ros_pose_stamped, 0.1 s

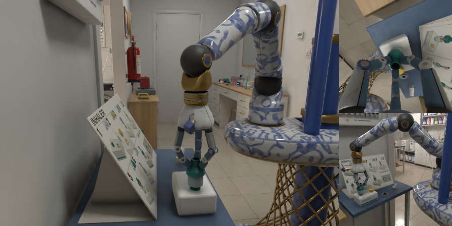R 363 450 138, -2 -1 -100, 77 -64 -1, 25, tips 0 -20 146, 17 11 145, -18 10 145. Base. Camera 380 1028 390, 9 -97 -21, -100 -9 0
pose: {position: {x: 0.3631, y: 0.4498, z: 0.1382}, orientation: {x: 0.906, y: 0.423, z: -0.010, w: 0.001}}
gripper: {position: 0.0248}
thumb: {thumb_x: 0.0000, thumb_y: -0.0203, thumb_z: 0.1460}
index: {index_x: 0.0175, index_y: 0.0107, index_z: 0.1455}
middle: {middle_x: -0.0176, middle_y: 0.0101, middle_z: 0.1453}
base: {forward: 0.0000, left: 0.0000, turn_left: 0.000}

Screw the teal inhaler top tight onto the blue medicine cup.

pose: {position: {x: 0.3642, y: 0.4502, z: 0.1389}, orientation: {x: 0.774, y: 0.633, z: -0.008, w: -0.001}}
gripper: {position: 0.0281}
thumb: {thumb_x: 0.0000, thumb_y: -0.0223, thumb_z: 0.1460}
index: {index_x: 0.0195, index_y: 0.0117, index_z: 0.1455}
middle: {middle_x: -0.0186, middle_y: 0.0111, middle_z: 0.1453}
base: {forward: 0.0000, left: -0.0001, turn_left: 0.000}
